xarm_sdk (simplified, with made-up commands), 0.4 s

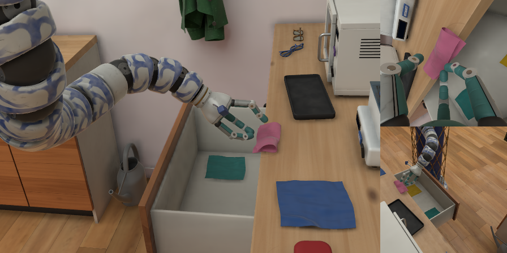R 683 -55 921, 55 -53 -64, -43 47 -77, 32, tips 0 -52 147, 9 5 147, -9 5 147. Camera -8 -840 1557, 47 73 -50, 81 -58 -8
arm.set_servo_cartesian([682.9, -54.9, 921.3, -130.0, 1.6, -135.5])
arm.set_gripper_position(192)
arm.move_thumb(0.0, -52.1, 146.6)
arm.move_index(8.6, 5.1, 146.7)
arm.move_middle(-8.5, 5.4, 147.1)

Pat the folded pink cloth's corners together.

arm.set_servo_cartesian([673.9, -45.4, 925.1, -139.7, 0.1, -136.5])
arm.set_gripper_position(189)
arm.move_thumb(0.0, -52.2, 146.6)
arm.move_index(8.1, 4.5, 146.2)
arm.move_middle(-9.1, 5.0, 146.3)
